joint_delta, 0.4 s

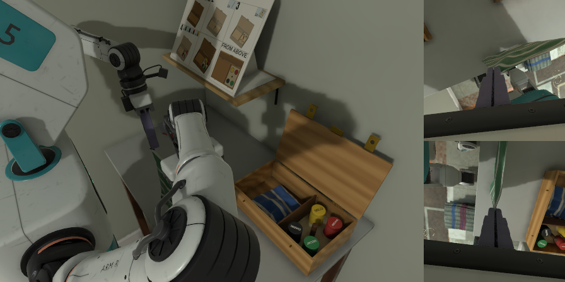R joints 146 37 -122 120 -49 78 -25, 339 -153 264, 0 0 -100, 100 0 0, 2. L joints 140 41 -113 118 133 -72 57, 345 98 285, 0 -24 -97, -16 -96 24, 1. Torso joints 321. Base. Camera 143 -538 818, 41 65 -64, 82 -58 -5

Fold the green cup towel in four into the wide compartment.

R455483488454468487475498 L458483489454472507469499 B500500500
